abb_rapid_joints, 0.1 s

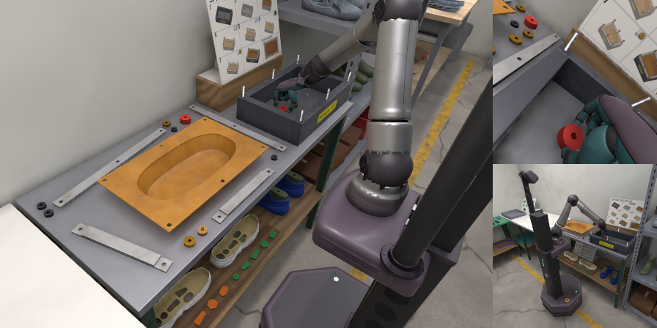R joints 50 32 9 100 47 27 -83, 499 -290 869, 0 0 -100, 100 0 0, 19, tips 16 24 124, 16 71 125, 6 44 63, -10 42 56, -22 41 51. Torso joints 600. Base. Camera -4 711 1509, 42 -64 -64, -81 -59 7
MoveAbsJ [50.2,32.3,9.1,100.4,47.2,27.3,-82.6], vmax, fine, tool0;
g_MoveTo 18.9;
Set_thumb [15.7,23.9,123.7];
Set_index [15.6,71.0,124.8];
Set_middle [6.2,44.5,63.1];
Set_ring [-9.9,42.3,56.1];
Set_little [-21.9,41.4,50.9];
Set_torso [600.1];
Set_base [0.0,0.0,0.0];

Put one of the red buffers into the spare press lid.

MoveAbsJ [50.6,32.9,9.6,100.5,47.7,26.7,-83.4], vmax, fine, tool0;
g_MoveTo 3.5;
Set_thumb [16.4,35.9,120.9];
Set_index [17.0,58.4,122.0];
Set_middle [6.2,44.6,63.1];
Set_ring [-10.4,41.8,56.8];
Set_little [-21.3,41.4,51.6];
Set_base [0.1,-0.1,0.0];
